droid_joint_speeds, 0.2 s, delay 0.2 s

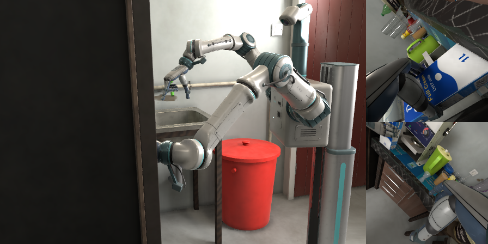R joints 151 22 49 93 -37 -58 43, 553 0 207, 0 0 -100, 90 44 0, 65, tips 15 -10 122, 16 103 119, 6 36 87, -9 32 79, -19 32 71. L joints 137 33 -20 81 -83 67 -71, 701 497 121, 91 41 1, -41 91 0, 85, tips 15 5 122, 21 -97 121, 4 -93 123, -12 -94 120, -28 -94 102. Torso joints 608. Camera 486 1284 406, 3 -97 -23, -100 -2 -3

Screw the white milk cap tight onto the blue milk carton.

[0.00, 0.00, 0.00, 0.00, 0.00, 0.00, 0.00, 0.30, 0.000, 0.000, 0.000, 0.000, 0.000, 0.000, 0.000, 0.000, 0.000, 0.000, 0.000, 0.000, 0.000, 0.000, 0.000, 0.01, 0.00, -0.01, 0.02, 0.00, 0.01, -0.01, 0.25, 0.000, 0.000, 0.000, 0.000, 0.000, 0.000, 0.000, 0.000, 0.000, 0.000, 0.000, 0.000, 0.000, 0.005, 0.002, 0.000]
